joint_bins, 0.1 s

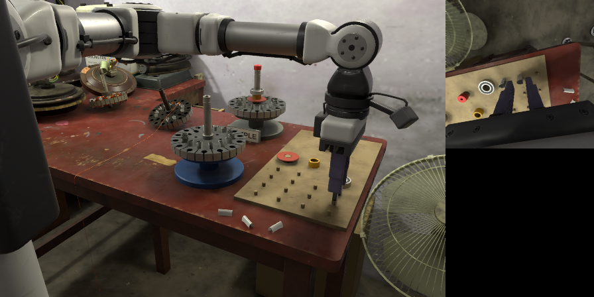R joints -8 86 92 108 94 89 3, 574 -342 54, 0 0 -100, -98 22 0, 22. Torso joints 591. Base. Camera 9 -319 354, 87 28 -41, 30 -95 -1

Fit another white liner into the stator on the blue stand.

128 127 129 128 129 127 128 51 128 128 128 128
